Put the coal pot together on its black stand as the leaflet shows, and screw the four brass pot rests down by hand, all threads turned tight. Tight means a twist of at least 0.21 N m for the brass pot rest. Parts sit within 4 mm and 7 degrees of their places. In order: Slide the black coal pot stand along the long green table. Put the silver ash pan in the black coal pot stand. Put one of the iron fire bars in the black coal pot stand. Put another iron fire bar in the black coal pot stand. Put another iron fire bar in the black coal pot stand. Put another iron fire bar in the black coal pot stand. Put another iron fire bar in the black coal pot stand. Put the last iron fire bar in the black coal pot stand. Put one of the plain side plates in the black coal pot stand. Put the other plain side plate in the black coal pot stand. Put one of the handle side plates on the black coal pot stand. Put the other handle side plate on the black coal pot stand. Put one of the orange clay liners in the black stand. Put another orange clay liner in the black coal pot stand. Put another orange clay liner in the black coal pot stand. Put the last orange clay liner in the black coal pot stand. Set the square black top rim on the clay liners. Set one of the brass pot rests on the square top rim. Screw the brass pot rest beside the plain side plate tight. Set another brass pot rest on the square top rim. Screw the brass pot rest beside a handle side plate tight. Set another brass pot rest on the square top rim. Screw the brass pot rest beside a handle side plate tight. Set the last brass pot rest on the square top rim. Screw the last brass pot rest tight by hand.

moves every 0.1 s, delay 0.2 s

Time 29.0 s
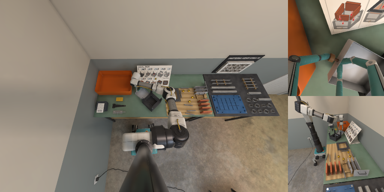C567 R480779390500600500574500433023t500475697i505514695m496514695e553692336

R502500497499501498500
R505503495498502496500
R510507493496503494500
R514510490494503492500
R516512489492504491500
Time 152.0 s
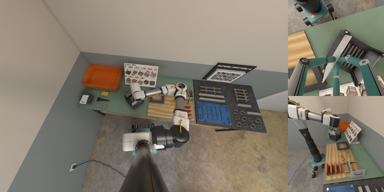C567 R481745342498600504441496581000t500494698i504504699m496504699e574680338

R500530499
R500534499
R499533499
R499527499
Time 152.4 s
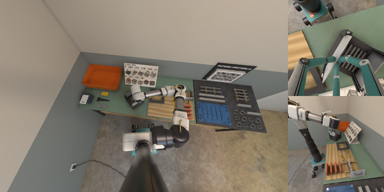C567 R481754342498600503441496581000t500494698i504504699m496504699e574685336

R499519498
R499510499
hold
hold
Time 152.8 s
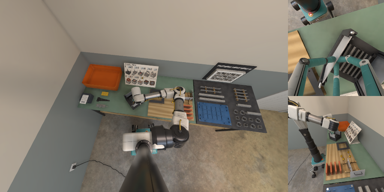C567 R481762342498600503441496581000t500494698i504504699m496504699e574689334

hold
Rt500518493i479486489m522486489
Rt500506498i493495497m508495497
Rt500499500i501500500m499500500
Rt500499500i501500500m499500500
Rt500499500i501501500m499501500
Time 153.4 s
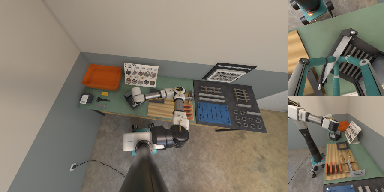C567 R481762342498600504441496581001t500492699i505504700m495504699e574689334

R499498498t500499499i501501499m498501499
R499493498t500495499i506503499m495503499
R500485499t500497500i503501500m497501500
R504476500500499499500t500493501i507503501m493503501e506483505
R511469501499498499500t500494501i507503501m493503501e512479504
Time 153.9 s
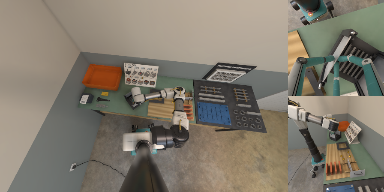C567 R481761342498600504441496581012t500487698i510507699m491507699e574688335

R527468505498496499500i506502500
R544471508497494498500m497501500
R559478511497492497500
R567484512497490497500
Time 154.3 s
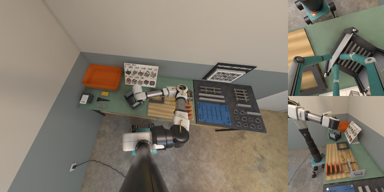C567 R489752343499600502438498578025t500481699i516509700m484510700e581682335

R570490513496490497500
R571493513496490496500
R571496513496490496500
R572498513497489496500e547481469
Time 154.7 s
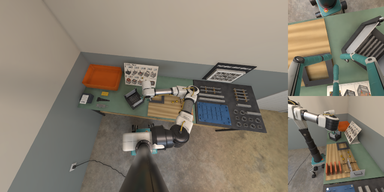C567 R511748347502600498430502571026t500481699i517509699m483510700e599676327

R572500513497489496500
R572501513497489495500
R572502513497490495500
R572503514497490495500
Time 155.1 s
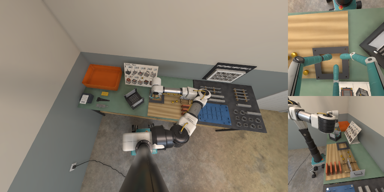C567 R535747352506600495422508562026t500481699i517509699m483510700e613670317

R572504514497490495500
R572505513497490495500
R572505513498490495500
R571506512498490495500e521490472
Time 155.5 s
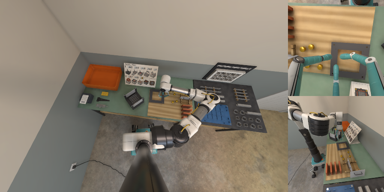C567 R559749356512599492416514552026t500481699i517509699m483510700e623667307

R571507512498490495500
R571508512498489495500
R571508513498489495500
R571509513498490495500
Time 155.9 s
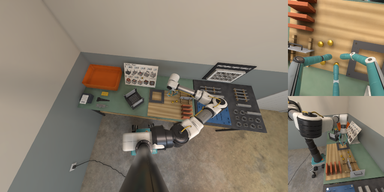C567 R583752360517598491411519542026t500481699i517509699m483510700e629664298

R571510512499490495500
R571511512499490495500
R571512512499490495500
R571513512499490494500e505498490
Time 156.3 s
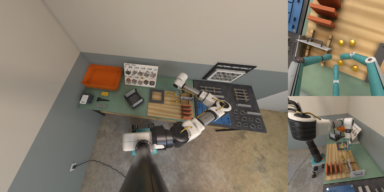C567 R607755365523597491408524531026t500481699i517509699m483510700e632664292

R571515512499490494500
R569516512500489494500
R564517511500490495500
R556519509500491496500
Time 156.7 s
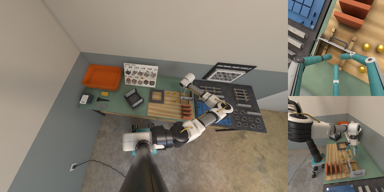C567 R630760369529595492407530519026t500481699i517509699m483510700e633664290

R541518506500494497500
R526515504501496497500
R513509501501498498500
hold
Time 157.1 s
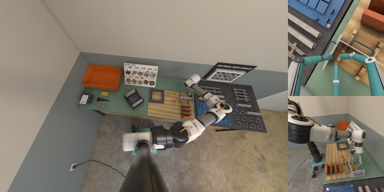C567 R646767372533594494406533512026t500481699i517509699m483510700e632666290

hold
hold
hold
hold
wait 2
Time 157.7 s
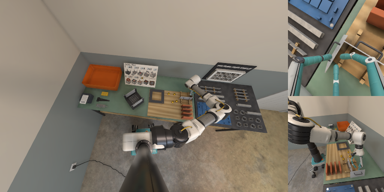C567 R647768372534594495407534511026t500481699i517509699m483510700e632666290

R498498499
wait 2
R501504499
R503511498
R506519498500499500500
R508523497
R508522497
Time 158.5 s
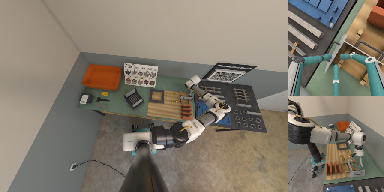C567 R648771372534594495407534511026t500481699i517509699m483510700e632667290

R506518497
R503512498
hold
hold
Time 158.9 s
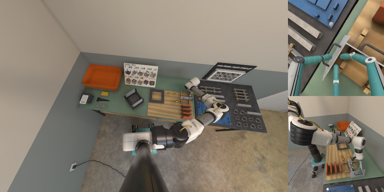C567 R651778372534594495407534510026t500481699i517509699m483510700e631670291

Rt500502500i498499500m503498500
Rt500505500i496498500m504497500
Ri496498500m504497500
Rt500505500i496498500m505497500
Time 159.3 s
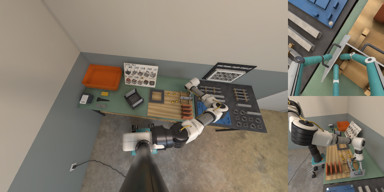C567 R651779372534594496407534510020t500484699i515508699m486508700e631670291

Rt500505500i496498500m505498500
Rt500505500i496497500m505497500
Rt500505500i496497500m505497500
Rt500499500i496498500m505497500
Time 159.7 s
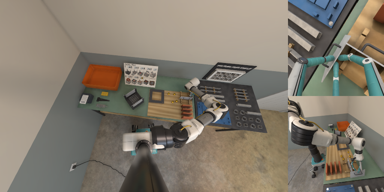C567 R651779372534594496407534510008t500490700i509505699m492505700e631670291

Ri495498500m505497500
Rt500507498i494496498m506496497
Rt500517494i484490492m517490491
Rt500525490i474485485m527484484
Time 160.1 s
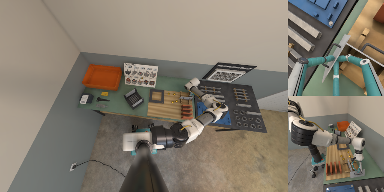C567 R651779372534594496407534510002t500490700i506503700m495503700e631670291

Rt500525489i472483483m529482482
R499498499m529482483
hold
hold
R501493499
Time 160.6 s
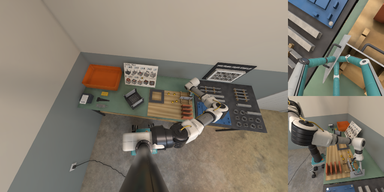C567 R651779372534594496407534510000t500493699i504503699m497503699e631670291

R504487498
R505478498
R504470498
R500458499e506485493
R496450499e507482490
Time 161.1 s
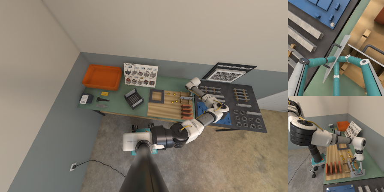C567 R652775371534594496406534510000t500493699i504503699m497503699e632668289

R482444499501498500500e507482491
R467443498500496502500
R451448497500494503500
R440454497500493504500
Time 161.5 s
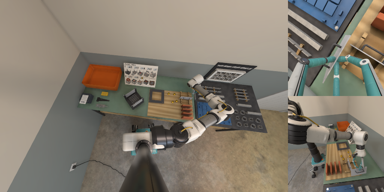C567 R650760371533594497406534510000t500493699i504503699m497503699e634662285

R432463496500492504500
R429468497500491504500
R426473496499491505500
R425476496499491505500e494496515
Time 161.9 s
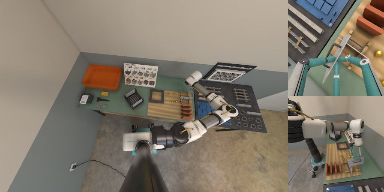C567 R631746371530596500405530502000t500493699i504503699m497503699e635660285

R424479497499491505500
R424482496499491505500
R424484496499491505500
R424485496499491505500
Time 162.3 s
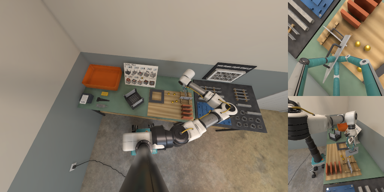C567 R606739371525597502403525492000t500493699i504503699m497503699e633659291

R424486497499491505500
R423488497498490505500e480501532
R423489497498490505500e477501534
R422491497498490505500e475499535
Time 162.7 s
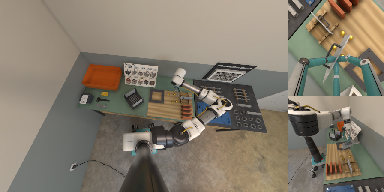C567 R582735371519598503404519482000t500493699i504503699m497503699e627660301

R423492497498491505500
R423493496498491505500
R423493497498491505500
R423495497499491505500
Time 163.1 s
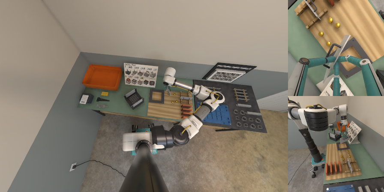C567 R557733370513599503405514471000t500493699i504503699m497503699e618660313

R422496497498490505500e459505535
R422497497498490505500e458503533
R422498497498490505500e454503532
R423500496498491505500e451505530
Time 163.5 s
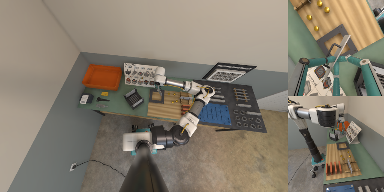C567 R532732370508600502408508461000t500493699i504503699m497503699e604661326

R423502496498491505500e450508527
R424504497498491505500e447508525
R428507497498491504500
R436509498498492504500
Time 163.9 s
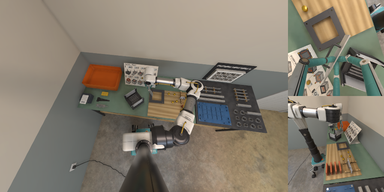C567 R507733369502600500413502451000t500493699i504503699m497503699e587663336

R452511498499494503500
R469511498
R484508498500498501500
R493504498
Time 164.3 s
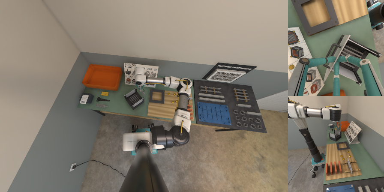C567 R488737369499600497417498444000t500493699i504503699m497503699e574666340

hold
hold
hold
hold
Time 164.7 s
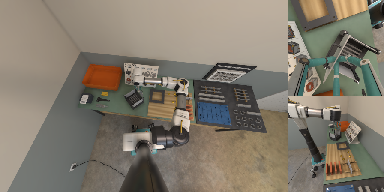C567 R485739368498600497418497443000t500493699i504503699m497503699e573667341

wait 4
R499499498
R499500498
R499502498501501499500
R499503498501501498500
R498503498501501498500
R498503498501501498500
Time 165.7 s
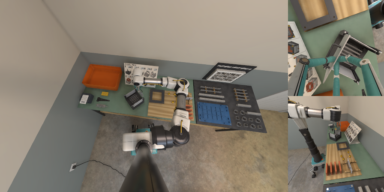C567 R485740368499600498418498443000t500493699i504503699m497503699e573668341

R498504499501501498500
R499505499
R499505499
R499505498
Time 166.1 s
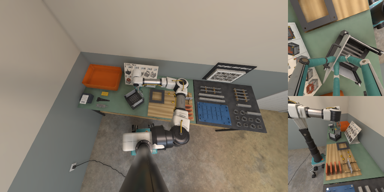C567 R485741368501600499417500444000t500493699i504503699m497503699e571668341

R499505498
R499505498
R499504499
R499502499
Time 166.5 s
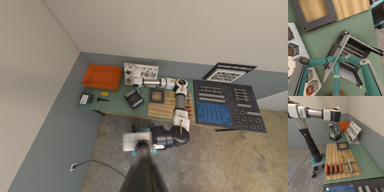C567 R485744368501600499417500444000t500493699i504503699m497503699e571670341

hold
hold
hold
R499504499
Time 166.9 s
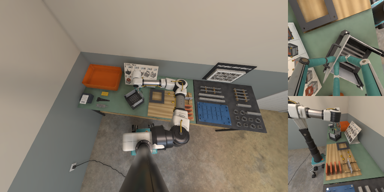C567 R485745368501600499417500444000t500493699i504503699m497503699e571670341

R499510499
R499522499
R499530499
R499534498
R500533498e498514497
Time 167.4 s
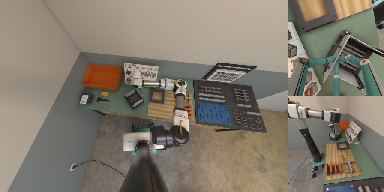C567 R485750368501600499417500444000t500493699i504503699m497503699e571673340

R499526499
R499518499
R499510499
hold
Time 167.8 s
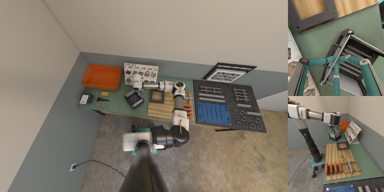C567 R485760368501600498417500444000t500493699i504503699m497503699e570678339

hold
hold
hold
Rt500512495i486491493m515491493
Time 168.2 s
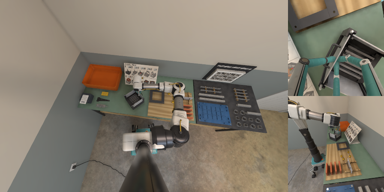C567 R485763368501600499417500444000t500493699i504503699m497503699e570678339

Rt500499500i500500501m500500501
Ri501500500m499500500
R499498499t500499500i501500500m499500500
Rt500499500i501500499m499500499
R499497499t500498499i502501499m498501499
R499492499t500493500i507503500m491504500
R500486499t500497500i504502500m493502500
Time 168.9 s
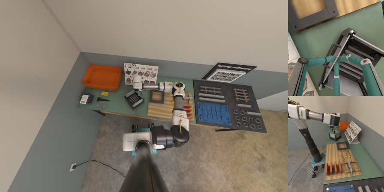C567 R485762368501600499417500444005t500490699i507505699m495505699e570678339

R504479498t500493501i506503501m492503501
R510475498500499500500i505503500m495502500
R526476497500496500500t500497500
R543480497500493500500i502501500
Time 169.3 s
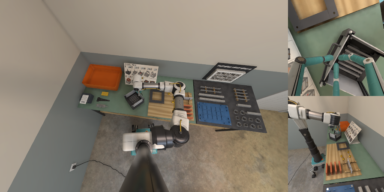C567 R486758368501600499417500444021t500482699i514508699m486508700e572676339

R559485495500490500500
R568488495500488500500
R573491495500487499500e563486472
R574493495501487499500e561486468
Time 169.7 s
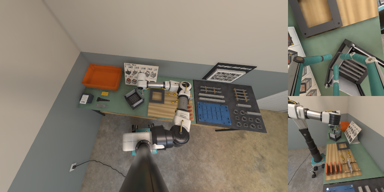C567 R500752367501600499422500438026t500481699i517510699m483510699e588672334

R575495494501487499500e560488463
R575497494500487499500e557488460
R575499494500487499500
R575499494500487499500
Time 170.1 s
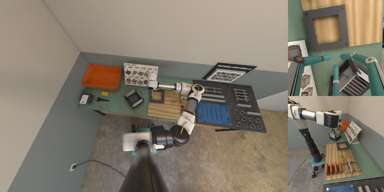C567 R524750366501600501432501427026t500481699i517510699m483510699e607668323

R575500494500487499500
R575501494500487500500
R575502494501487500500
R575502494501488500500
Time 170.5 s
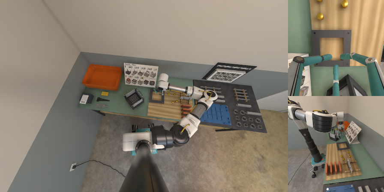C567 R549750365502600501443502418026t500481699i517510699m483510699e622665308

R575502494501488499500
R575503495501487499500
R575504495501487499500
R575505494500487500500
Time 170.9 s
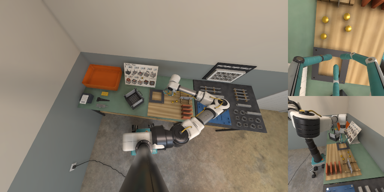C567 R573751363501600502456502410026t500481699i517510699m483510699e632662292

R575506494501487500500
R575508494501487500500
R575510494501487499500
R574511495501488499500
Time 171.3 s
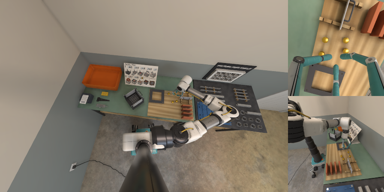C567 R598754362500600502469502405026t500481699i517510699m483510699e638659279

R569513495501489499500
R561515495501490500500
R545516496501492500500
R528514497
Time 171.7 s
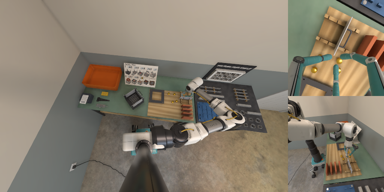C567 R621758361500600503482503402026t500481699i517510699m483510699e640658271

R513509498500497499500
R505504499
hold
hold
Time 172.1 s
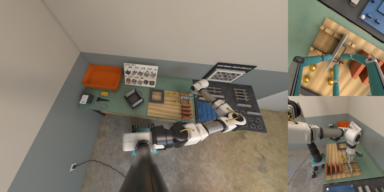C567 R631763360500600503488503401026t500481699i517510699m483510699e640658271

hold
hold
R498505499
R498513499
R498522499e498503508
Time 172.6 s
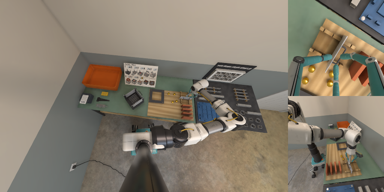C567 R631763360500600503489503401026t500481699i517510699m483510699e640658271

R498527498501500500500
R499526499
R499522498
R499514499
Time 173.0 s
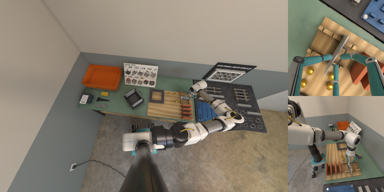C567 R631770360500600504489504401026t500481699i517510699m483510699e639660273

hold
hold
Rt500501500i498499500m502499500
Rt500504500i496498500m504498500
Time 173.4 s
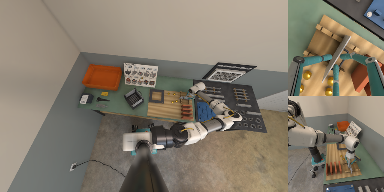C567 R631775360500600504489504401026t500481699i517510699m483510699e639661275

R499499499i496498500m504498500
Rt500504500i496498500m504498500
Rt500504500i496498500m504498500
Ri496498500m504498500
